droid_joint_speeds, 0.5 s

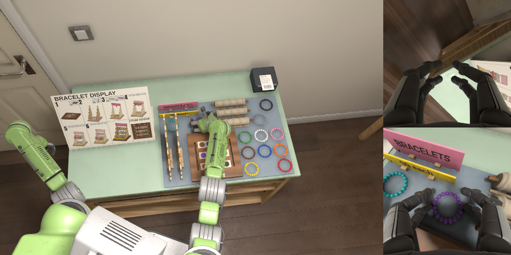R joints -9 38 38 3 47 -59 53, 749 11 35, 42 47 -78, 74 -67 0, 55, tips 18 -37 146, 18 34 146, -18 41 146, -18 -41 146. L joints 59 0 72 43 114 155 -134, 320 594 125, 0 0 -100, 99 -15 0, 18, tips 18 17 146, 18 -17 147, -18 -17 147, -18 17 147. Torso joints 678. Base. Camera 69 -162 1474, 40 13 -91, 32 -95 1

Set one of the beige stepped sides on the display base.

[0.00, -0.10, 0.12, 0.11, -0.01, -0.14, 0.13, 0.50, 0.000, -0.015, 0.003, 0.000, 0.023, 0.003, 0.000, 0.019, 0.003, 0.000, -0.021, 0.003, 0.00, 0.00, 0.01, 0.00, 0.00, 0.00, -0.01, 0.85, 0.000, 0.000, 0.000, 0.000, 0.000, 0.000, 0.000, 0.000, 0.000, 0.000, 0.000, 0.000, -0.001, 0.000, 0.000, 0.000]
